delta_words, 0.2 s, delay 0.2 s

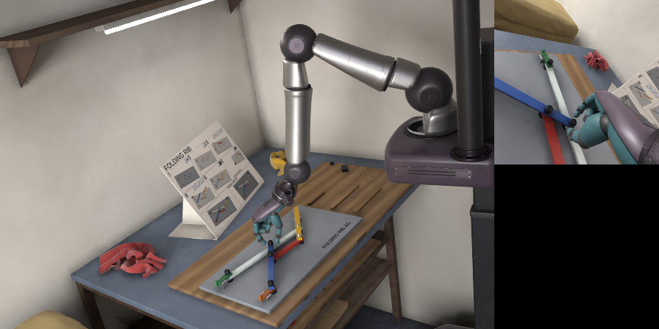R -89 840 1412, 1 100 0, -99 0 11, 12, tips 15 27 125, 15 66 125, 6 43 75, -10 41 66, -22 39 59. Base. Camera 1661, -7 38 92, 98 18 0

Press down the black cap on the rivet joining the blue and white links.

R down 1 tipaway 0 close 9t500506500i500496500m500500499r500500500l500500500 B500500500
